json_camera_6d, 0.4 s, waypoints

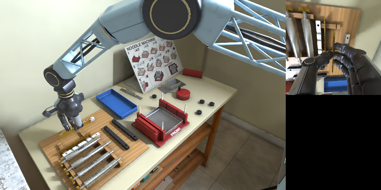R -303 135 853, -5 76 64, -69 -49 53, 0, tips 0 -11 176, 30 10 178, 0 10 178, -30 10 178. Base. Camera 697, -3 -81 -59
{"arm": {"position": [-0.303, 0.135, 0.853], "rotation": [-0.721, 0.418, -0.552, -0.691, -0.492, 0.530], "gripper": 0.000, "thumb": [0.000, -0.011, 0.176], "index": [0.030, 0.010, 0.178], "middle": [0.000, 0.010, 0.178], "ring": [-0.030, 0.010, 0.178]}, "base": [0.000, 0.000, 0.000]}

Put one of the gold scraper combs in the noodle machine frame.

{"arm": {"position": [-0.163, 0.070, 0.863], "rotation": [-0.727, 0.402, -0.557, -0.684, -0.493, 0.537], "gripper": 0.000, "thumb": [0.000, 0.009, 0.166], "index": [0.030, 0.000, 0.173], "middle": [0.000, 0.000, 0.173], "ring": [-0.030, 0.000, 0.174]}, "base": [0.000, 0.000, 0.000]}
